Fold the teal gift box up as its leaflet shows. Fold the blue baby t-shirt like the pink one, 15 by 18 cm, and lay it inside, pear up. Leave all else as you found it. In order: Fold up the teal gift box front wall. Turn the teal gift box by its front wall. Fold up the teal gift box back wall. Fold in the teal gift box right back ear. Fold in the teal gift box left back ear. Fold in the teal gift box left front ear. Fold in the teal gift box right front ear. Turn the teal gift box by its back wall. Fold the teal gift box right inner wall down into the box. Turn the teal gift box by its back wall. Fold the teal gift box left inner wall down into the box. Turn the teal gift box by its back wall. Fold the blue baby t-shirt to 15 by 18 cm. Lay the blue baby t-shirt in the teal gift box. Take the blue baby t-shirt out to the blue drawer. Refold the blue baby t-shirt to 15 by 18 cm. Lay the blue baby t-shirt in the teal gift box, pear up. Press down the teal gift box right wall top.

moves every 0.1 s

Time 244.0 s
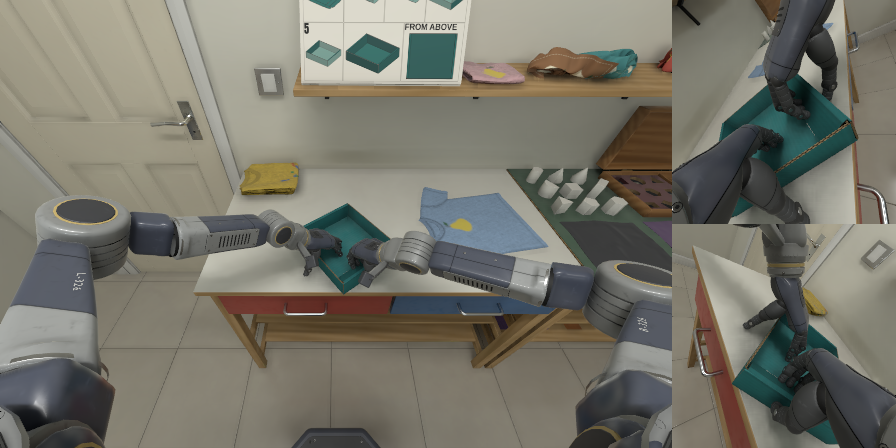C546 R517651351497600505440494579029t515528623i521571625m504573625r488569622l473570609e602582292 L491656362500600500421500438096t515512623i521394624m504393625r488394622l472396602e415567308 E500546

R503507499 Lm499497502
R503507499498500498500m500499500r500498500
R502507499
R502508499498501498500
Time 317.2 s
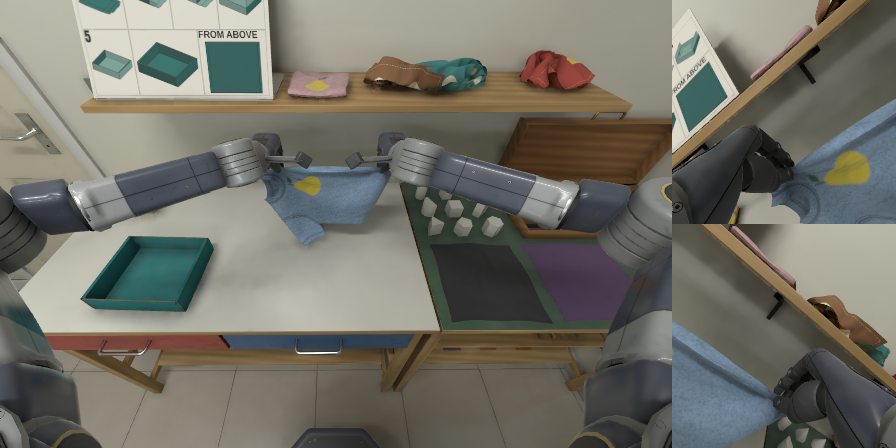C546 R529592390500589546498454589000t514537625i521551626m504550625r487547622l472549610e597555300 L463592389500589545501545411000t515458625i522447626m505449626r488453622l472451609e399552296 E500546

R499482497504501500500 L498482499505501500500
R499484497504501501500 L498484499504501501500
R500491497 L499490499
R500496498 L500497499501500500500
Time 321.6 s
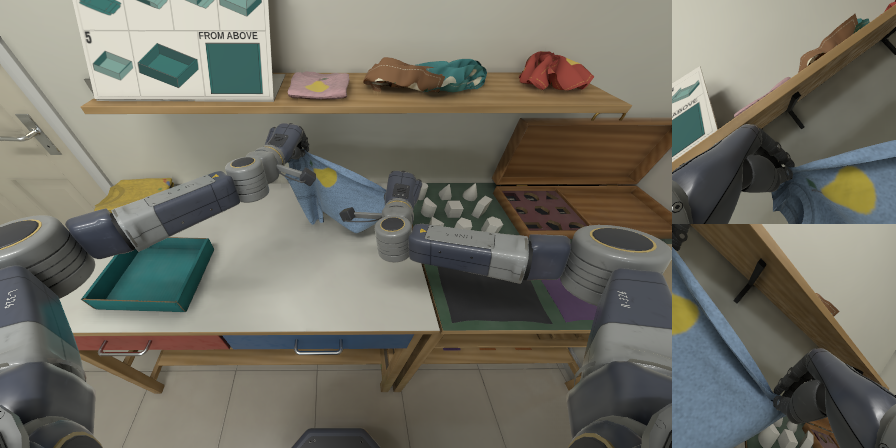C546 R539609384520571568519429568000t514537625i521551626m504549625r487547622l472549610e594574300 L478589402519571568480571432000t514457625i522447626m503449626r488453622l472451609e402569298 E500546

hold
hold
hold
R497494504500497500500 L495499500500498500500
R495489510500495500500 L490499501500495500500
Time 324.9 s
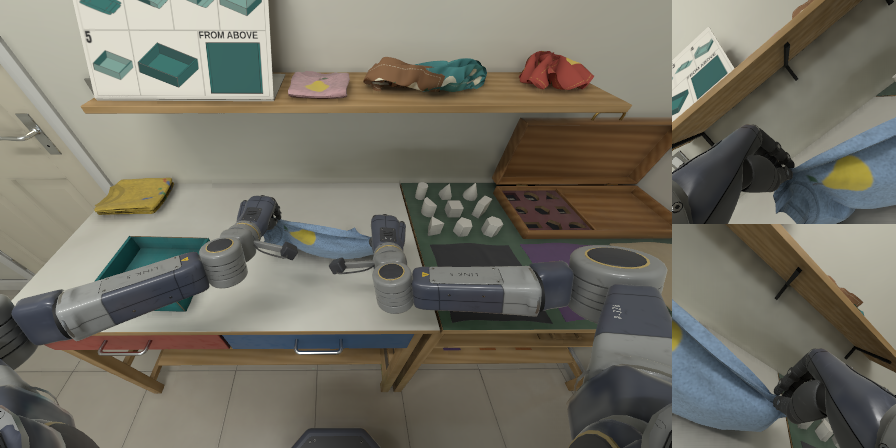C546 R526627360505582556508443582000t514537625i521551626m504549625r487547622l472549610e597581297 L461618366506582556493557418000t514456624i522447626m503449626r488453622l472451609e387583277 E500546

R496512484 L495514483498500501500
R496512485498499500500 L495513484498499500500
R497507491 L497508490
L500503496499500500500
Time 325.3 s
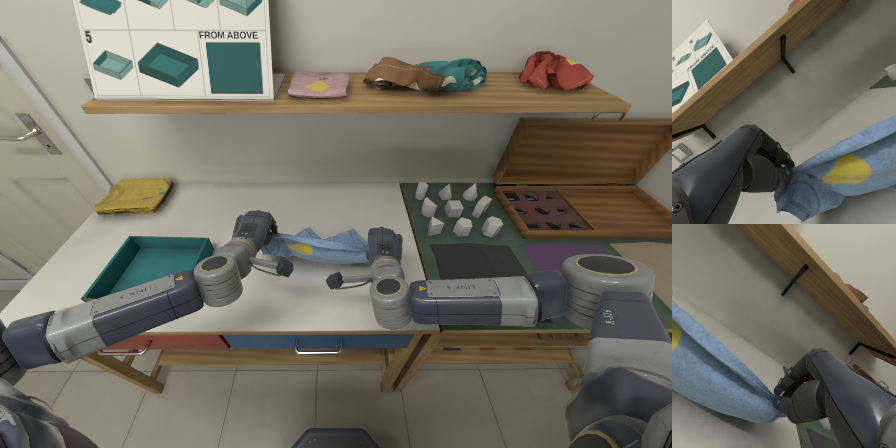C546 R524631355505584554507446584000t514537625i521551626m504549625r487547622l472549610e596584296 L459624360505584555493555417000t514456624i522447626m503449626r488453622l472451609e385587272 E500546

hold
hold
hold
hold
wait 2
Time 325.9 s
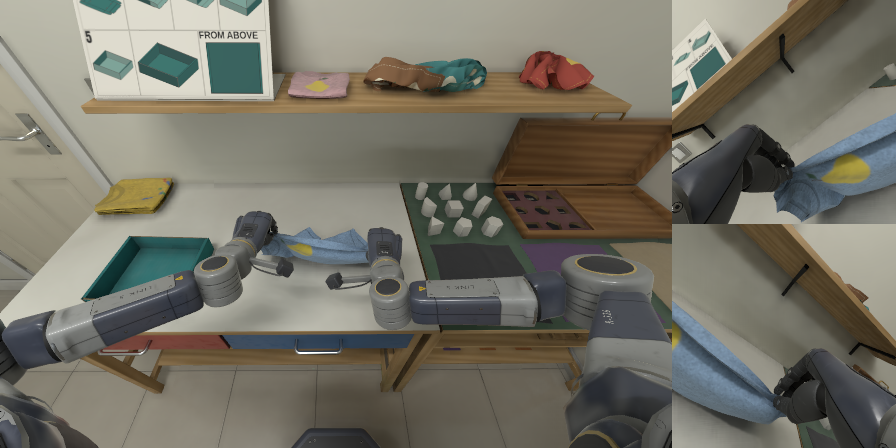C546 R524631355505584554507446584000t514537625i521551626m504549625r487547622l472549610e596584296 L459624360505584554493554416000t514456624i522447626m503449626r488453622l472451609e385587272 E500546

R500505494499500501500 L499505493
R499510489499499501500e499503499 L498511487499499500500e499505493
R498511487499499500500 L497514484498498500500
R498511487498499500500 L498514484
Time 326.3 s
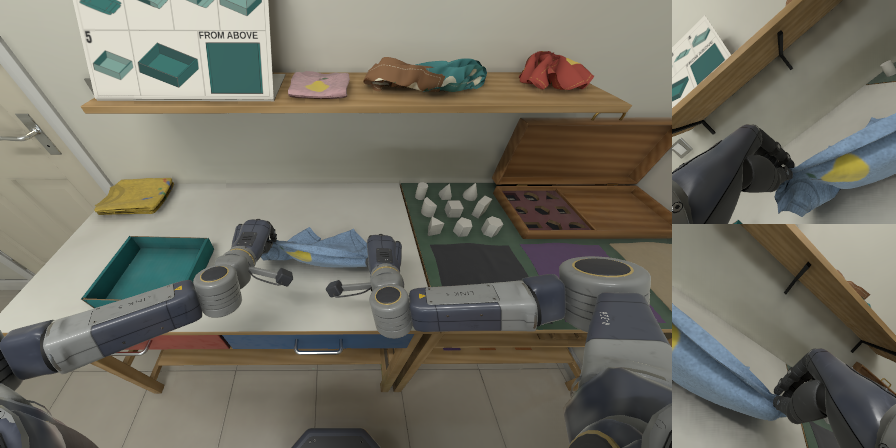C546 R523635351504585553506447584000t514537625i521551626m504549625r487547622l472549610e596586296 L458628356504585553494553415000t514456624i522447626m503449626r488453622l472451609e385589269 E500546

R498511487498499500500 L498514485498499500500
R499511488498499500500 L498514485498499501500
R499512488498499500500 L497514485498499501500
R498511487498499500500 L498514485498499500500
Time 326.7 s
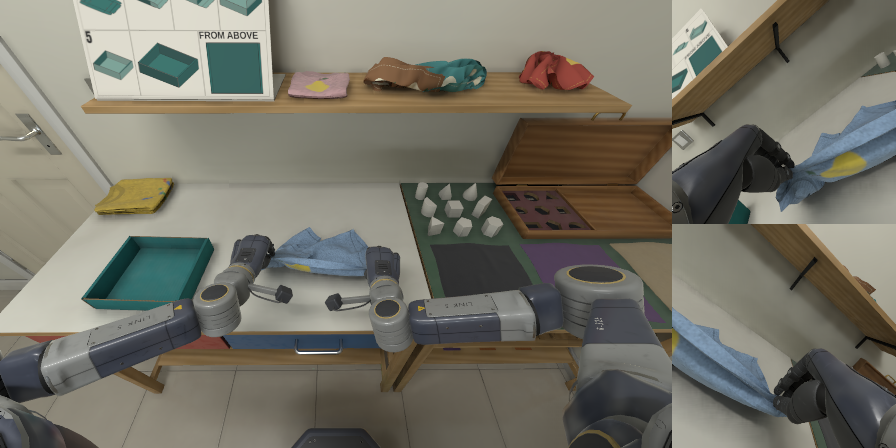C546 R522640346503586550505450586000t514537625i521551626m504549625r487547622l472549610e595589294 L457634350503586551495551414000t514456624i522447626m503449626r488453622l472451609e384593264 E500546

R499511487498499500500 L498514485498499500500e500505492
R499512487498499500500 L499514484498499500500e500504493
R499513487498499500500 L499514484498499500500e500504493
R500512487498498500500 L499515484497498500500
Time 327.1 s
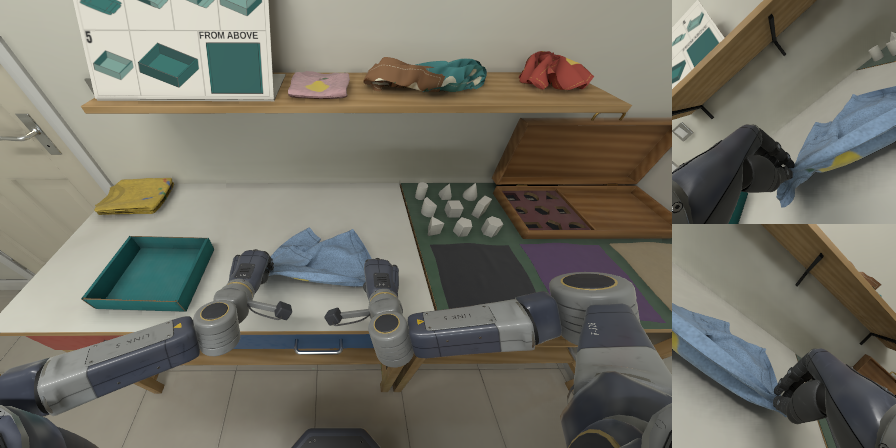C546 R522646340502588548504452588000t514537625i521551626m504549625r487547622l472549610e595591293 L456641343502588548496548412000t514456624i522447626m503449626r488453622l472451609e384595260 E500546

R500512486498498500500e500502499 L499515484
R500512487498499500500 L500514484498499500500
R499510488498499500500 L499513485498499500500
R500507488498499500500 L500512485498499500500
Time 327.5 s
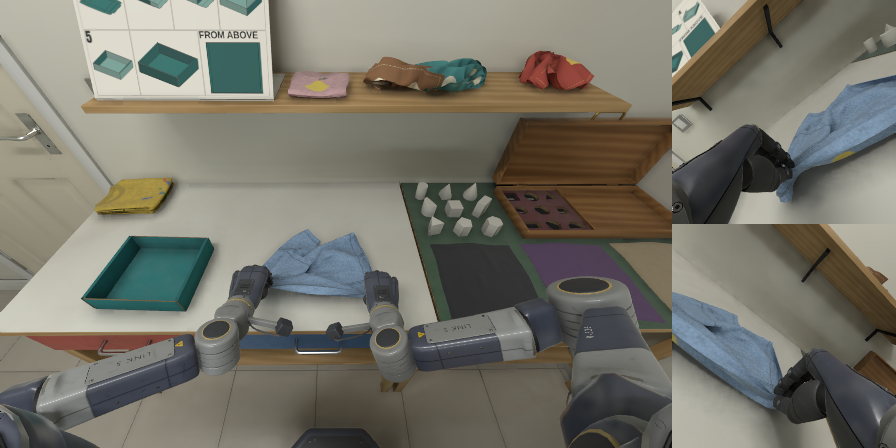C546 R521651335501589545502455589000t514537625i521551626m504549625r487547622l472549610e595593292 L456647336501589545498545411000t514456624i522447626m503449626r488453622l472451609e384598256 E500546

R500506488498499500500 L500511485498499501500
R501507489498499500500 L500510485498499501500
R501506489 L500511485498499500500
R500505490499499500500 L500510486
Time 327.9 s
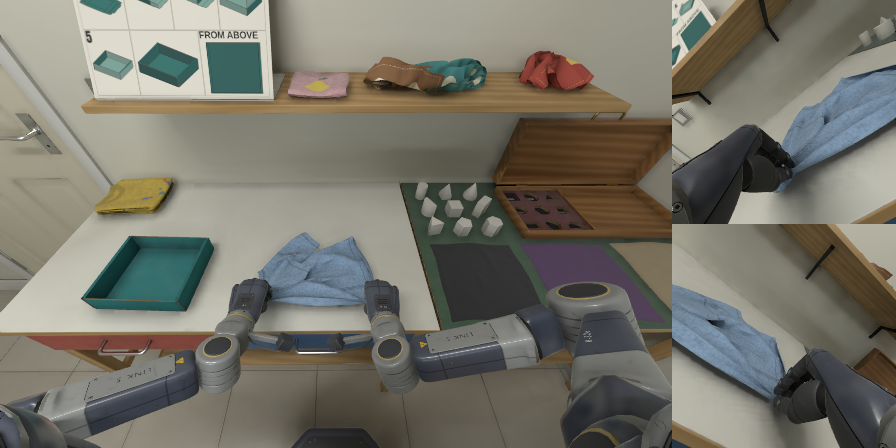C546 R521654330500590543500457590000t514537625i521551626m504549625r487547622l472549610e595595291 L455653330500590543499543410000t514456624i522447626m503449626r488453622l472451609e385600252 E500546

R500503493 L500506491499499500500
R500501497
hold
hold
hold
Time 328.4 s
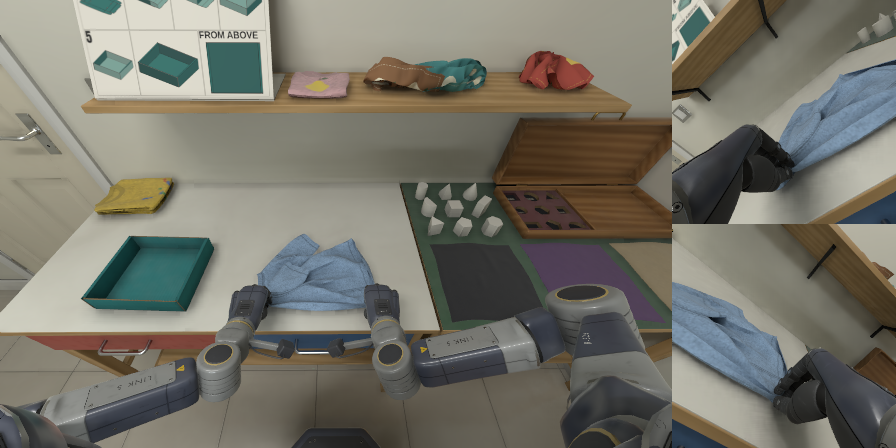C546 R521655329500591542500458591000t514537625i521551626m504549625r487547622l472549610e595595290 L455654328500591542500542409000t514456624i522447626m503449626r488453622l472451609e385600251 E500546

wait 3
Rt503521492i499488495m501497498r500501500l500502500
R501499499t502512496i500495498m500501499r500504500l500505500
R501497499t501497499i501509499m500512500r500510500l499517501
R500496499499500500500t501500500i501505500m500507501r500508500l500508500
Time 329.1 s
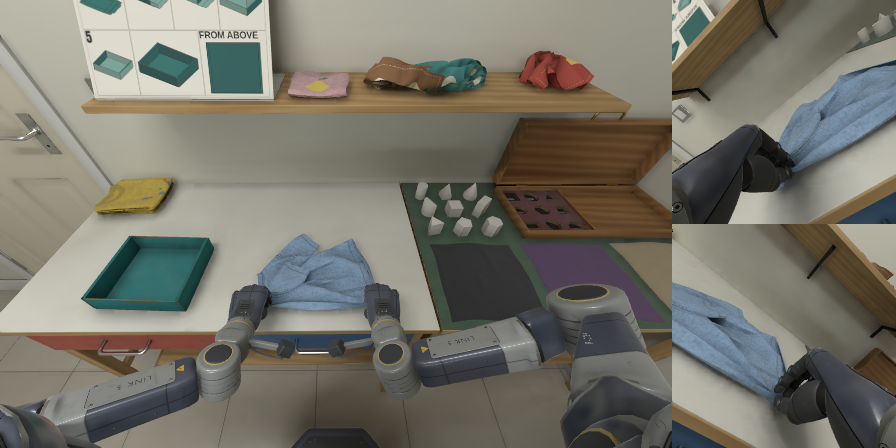C546 R521654329500591542500458591002t515538624i521555625m504556625r487554622l472559610e596595290 L455654328500591542500542409000t514456624i522447626m503449626r488453622l472451609e385600251 E500546

R500493499496499500500t500490500i500514499m500513501r500512500l500512500e504491503
R501489500493498500500t500495500i500506500m500504500r500507500l501503499e507484504
R501485504489497500500t500490500i500510500m500509500r500510500l501507499e510479504
R500484508487496500500r500507500l500506499e510475505
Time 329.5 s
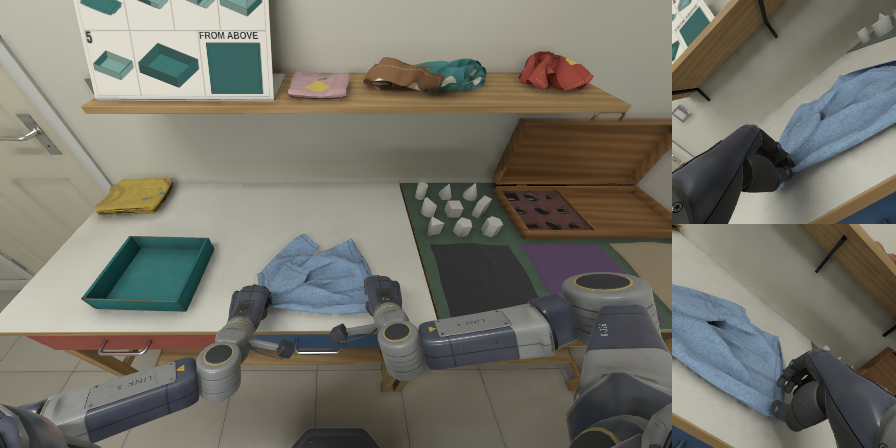C546 R522650330499596530496470595022t515529624i521566625m504565625r487565622l473566609e598589292 L455654328500591542500542409000t514456624i522447626m503449626r488453622l472451609e385600251 E500546

R500485512487495499500i500504500l500506500e508472507
R500487516487495499500e505472507
R500492518487496499500r500501500e501475508
R500495517489498499500e498481508
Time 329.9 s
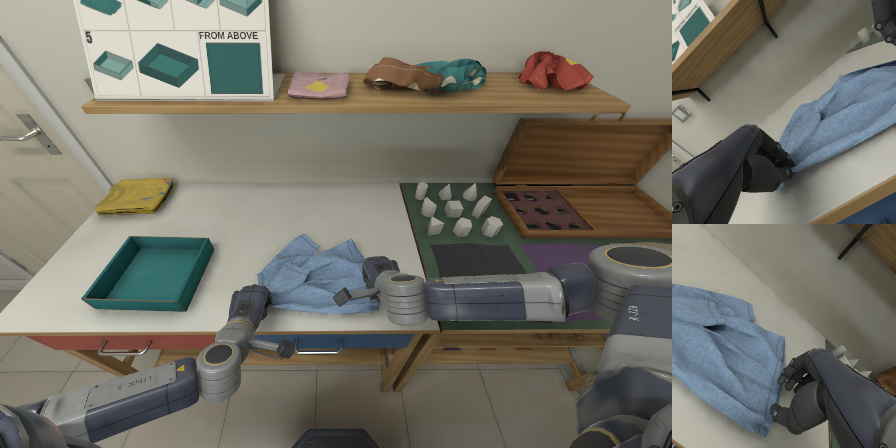C546 R521645336500599510490490599028t515525624i521568625m504568626r487569622l473571609e600577295 L455654328500591542500542409000t514456624i522447626m503449626r488453622l472451609e385600251 E500546

R500497509494499500500e498489505
R500499502
hold
R500500499500500500500
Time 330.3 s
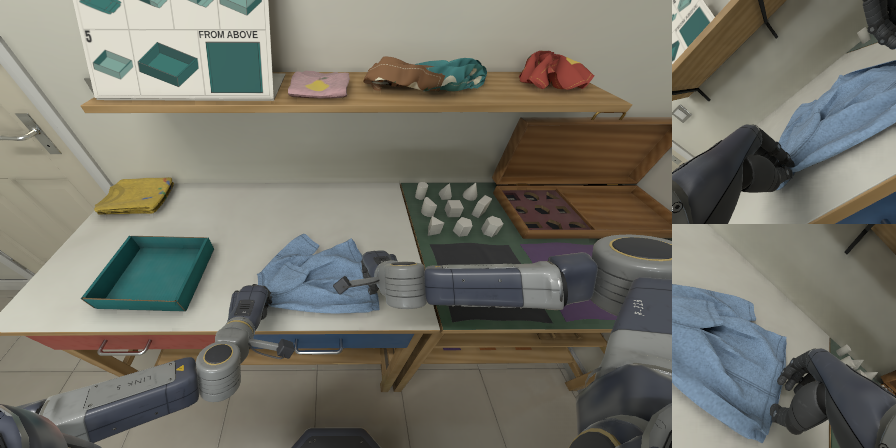C546 R521645338499600507489493599028t515525624i521568625m504568626r487569622l473571609e600574296 L455654328500591542500542409000t514456624i522447626m503449626r488453622l472451609e385600251 E500546

hold
hold
R500503501500499500500
R500507503500497500500
R499509504499497500500
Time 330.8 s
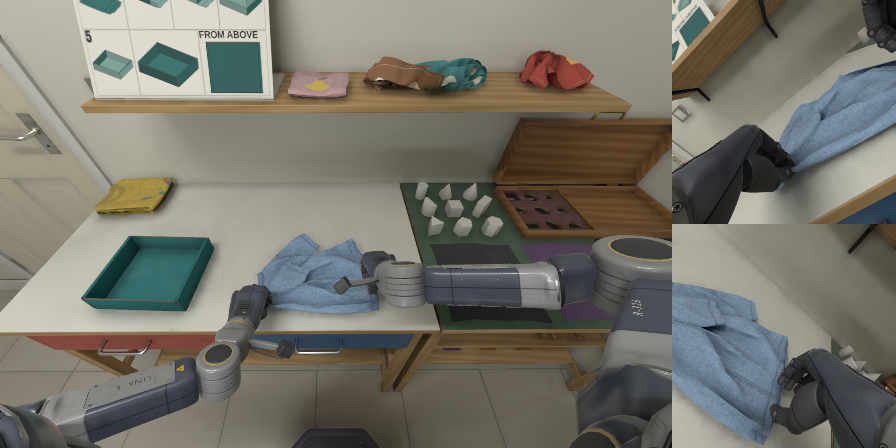C546 R521646339499600507487493599028t515525624i521568625m504568626r487569622l473571609e600575296 L455654328500591542500542409000t514456624i522447626m503449626r488453622l472451609e385600251 E500546

R499509505499497500500
R499509505500496500500
R498509505500496500500
R499509504500497500500
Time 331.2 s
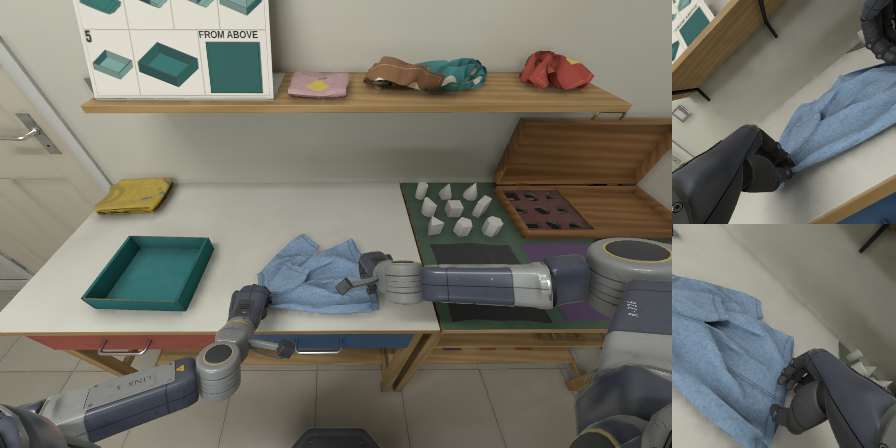C546 R520651341499600505482494598028t515525624i521568625m504568626r487569622l473571609e599576296 L455654328500591542500542409000t514456624i522447626m503449626r488453622l472451609e385600251 E500546

R499508503500497500500
R500508502
R500507500
R500506499e498501501
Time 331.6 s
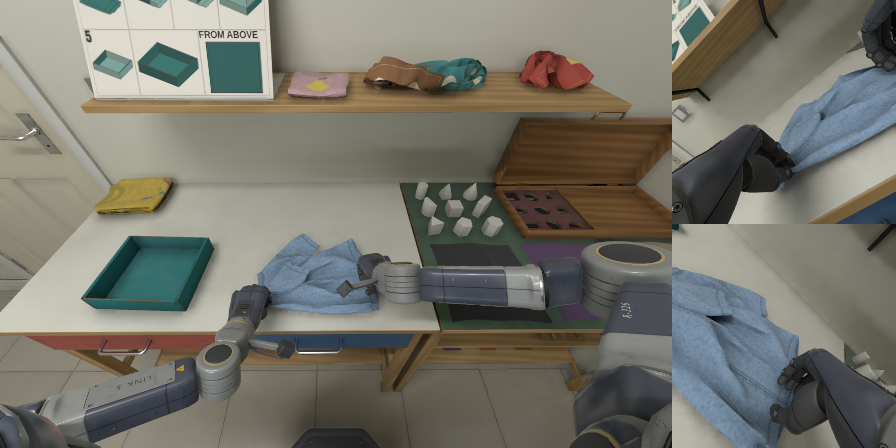C546 R520655342499600505479495598028t515525624i521568625m504568626r487569622l473571609e599578296 L455654328500591542500542409000t514456624i522447626m503449626r488453622l472451609e385600251 E500546

R500505499
R500504499
R500503499
hold
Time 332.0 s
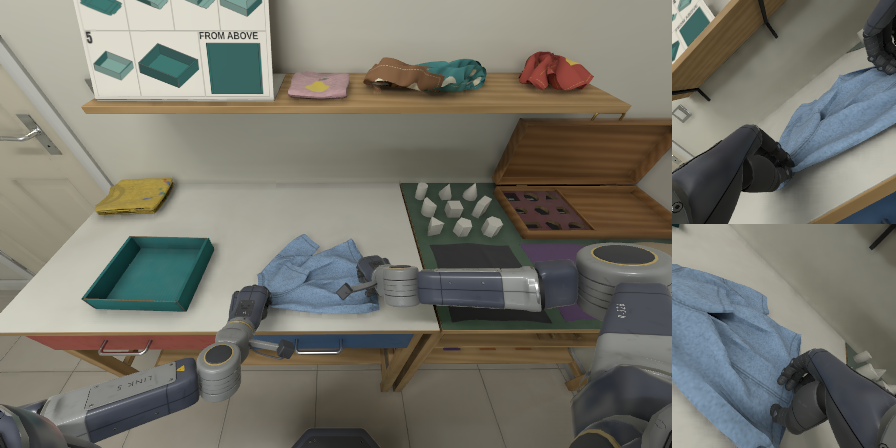C546 R520657343499600505479495598028t515526624i521568625m504568626r487569622l473571609e598578297 L455654328500591542500542409000t514456624i522447626m503449626r488453622l472451609e385600251 E500546

hold
hold
Rt501502500i500497500m500496499r500496500l500497500
R501502499500500500500t501504500i500495500m500494499r500495500l500495500
Rm500495500r500495500l500495500
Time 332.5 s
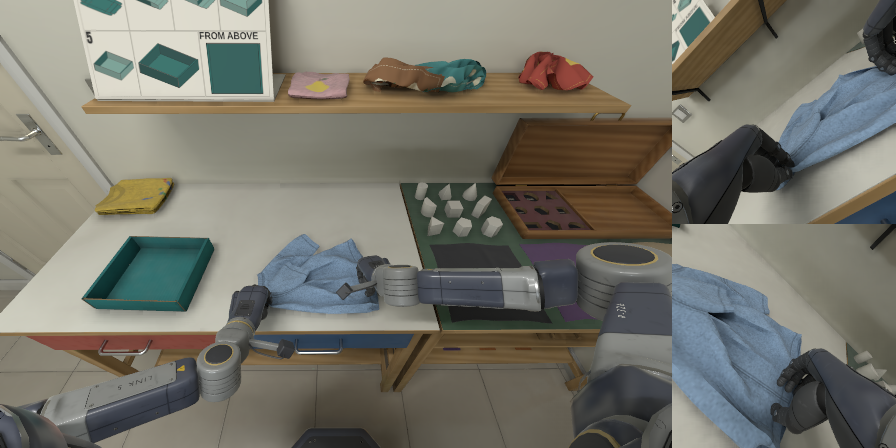C546 R520657342499600505479495598022t515527624i521565625m504564625r487565622l473567609e598578297 L455654328500591542500542409000t514456624i522447626m503449626r488453622l472451609e385600251 E500546

Rt500504500i500495500m500496500r500495500l500495500
Rt500503500i500495500m500496500r500495500l500495500
Rt500503500i500495500m500495500r500495500l500495500
Rt500504500i500495500m500496500r500495500l500495500
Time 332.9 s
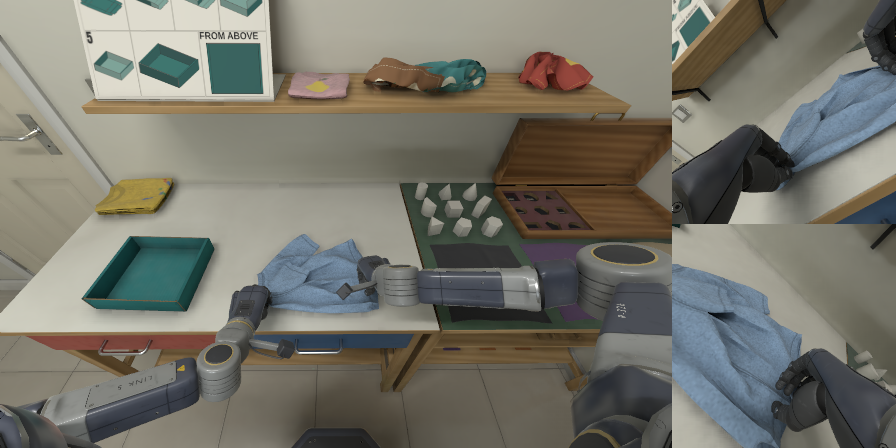C546 R520657342499600505479495598014t515530624i521559625m504559625r487559622l473561609e598578297 L455654328500591542500542409000t514456624i522447626m503449626r488453622l472451609e385600251 E500546

Ri500495500m500495500r500495500l500495500
Rt500504500i500495500m500495500r500494500l500495500
Rt500504500i500494500m500495500r500494500l500495500
Rt500504500i500494500m500495500r500494500l500495500
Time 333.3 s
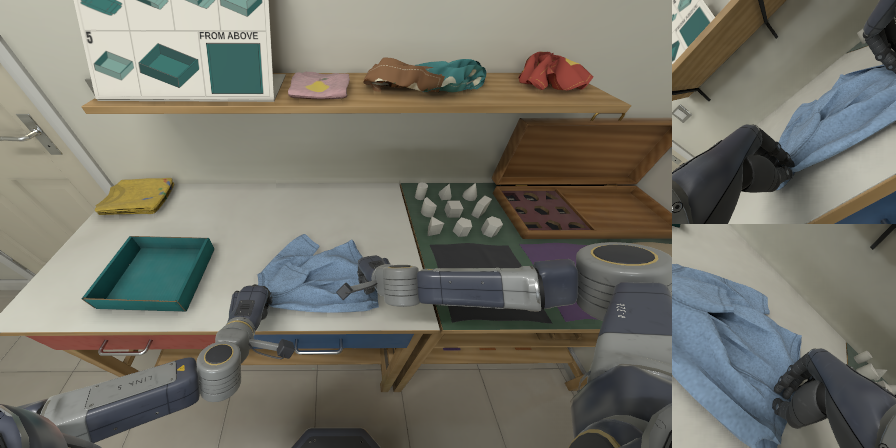C546 R520657343499600505479495598004t515534624i521553626m504553625r487552622l473555609e598578297 L455654328500591542500542409000t514456624i522447626m503449626r488453622l472451609e385600251 E500546

Rt500505500i500494499m500495500r500494500l500495500
Rt500505500i500495498m500495500l500495500
Rt500505500m500496500
R501502500t501505499i499497499m500498499
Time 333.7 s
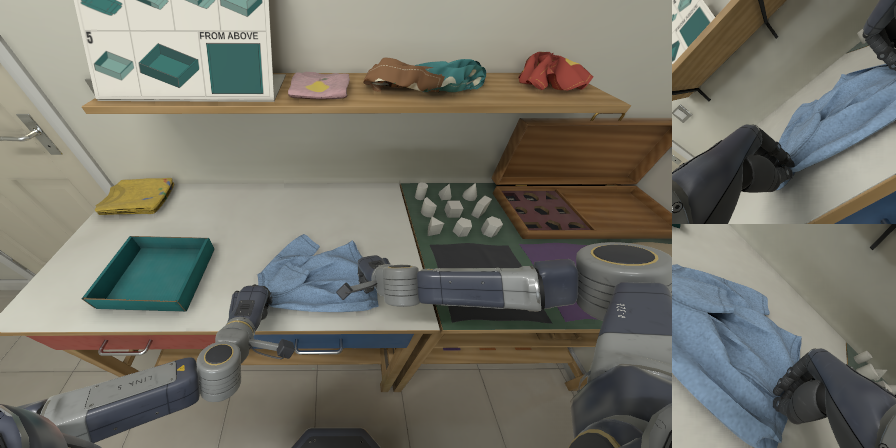C546 R520656343499600505479495598000t514536625i522549625m504549626r487547622l473550609e598578297 L455654328500591542500542409000t514456624i522447626m503449626r488453622l472451609e385600251 E500546

Rt502514495i499492497m501496497
Rt503522491i498488495m501494496
Rt503524491i498487495
Rm500494497
hold
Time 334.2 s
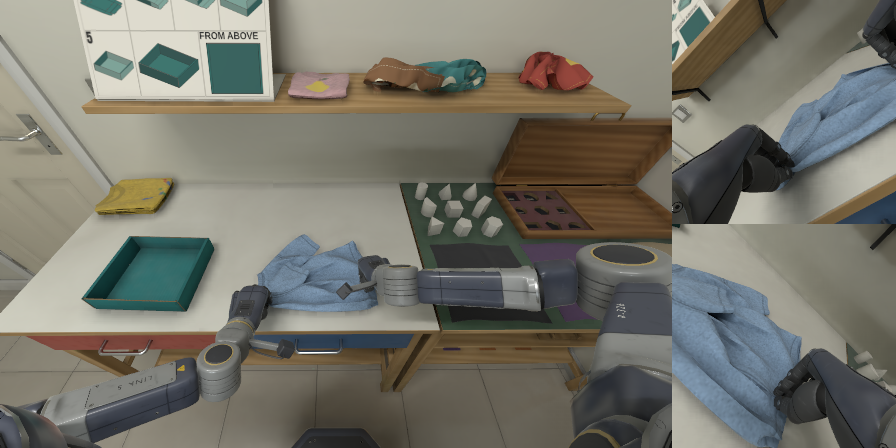C546 R520657343499600505479495598000t514538624i520548625m504549625r487547622l473549609e598578297 L455654328500591542500542409000t514456624i522447626m503449626r488453622l472451609e385600251 E500546

hold
R501499499
R501497499
R501494499i499488495m501493497
